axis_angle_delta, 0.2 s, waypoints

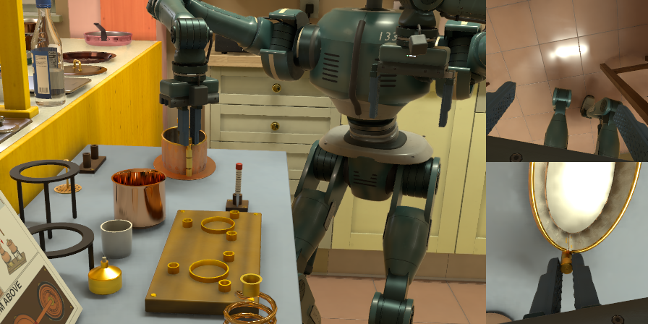R 490 -238 84, 1 0 -100, -87 49 -1, 13. L 450 183 178, 0 0 -100, 0 -100 0, 110. Base. Camera 1533 379 427, -86 -41 -31, -44 90 2

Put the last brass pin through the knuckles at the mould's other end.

right position: -0.1 -0.1 -0.3; gripper: 3.0
left position: 0.0 0.0 0.0
base: 0.0 0.0 0.0
